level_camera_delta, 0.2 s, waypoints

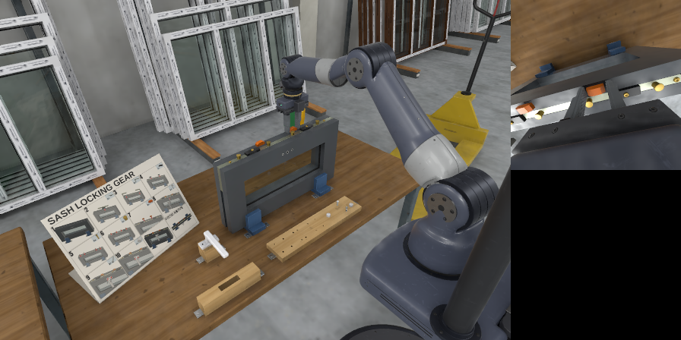R 102 585 1100, 0 100 0, 80 0 60, 39. Base. Camera 1629, -3 57 82, 100 6 0

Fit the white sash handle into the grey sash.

R500490500500500500500 B500500500
